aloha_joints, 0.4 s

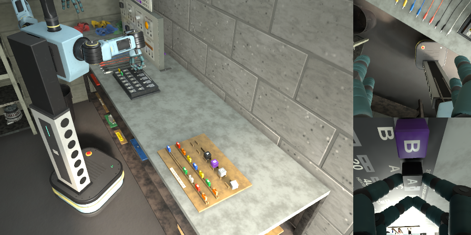R joints 88 16 -106 70 89 -100 83, 496 -158 920, -19 -41 -89, 88 -47 3, 21, tips 19 -18 129, 19 19 130, -19 6 127, -19 -5 127. L joints 154 53 -122 98 -52 106 -49, 402 271 1262, 0 0 -100, 0 -100 0, 112, tips 19 66 131, 19 -66 131, -19 -66 131, -19 66 131. Torso joints 733. Base. Camera -778 -1250 1828, 66 41 -63, 53 -85 1
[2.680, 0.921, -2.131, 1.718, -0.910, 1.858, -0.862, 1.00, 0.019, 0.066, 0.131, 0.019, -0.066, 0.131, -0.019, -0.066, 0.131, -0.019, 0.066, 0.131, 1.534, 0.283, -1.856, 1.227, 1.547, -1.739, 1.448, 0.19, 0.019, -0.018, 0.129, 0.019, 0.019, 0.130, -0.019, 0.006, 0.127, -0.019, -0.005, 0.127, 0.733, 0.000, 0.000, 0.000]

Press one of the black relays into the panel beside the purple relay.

[2.679, 0.922, -2.131, 1.720, -0.910, 1.857, -0.861, 1.00, 0.019, 0.066, 0.131, 0.019, -0.066, 0.131, -0.019, -0.066, 0.131, -0.019, 0.066, 0.131, 1.536, 0.282, -1.854, 1.227, 1.548, -1.738, 1.448, 0.32, 0.019, -0.026, 0.131, 0.019, 0.025, 0.131, -0.019, 0.021, 0.129, -0.019, -0.021, 0.129, 0.733, 0.000, 0.000, 0.000]
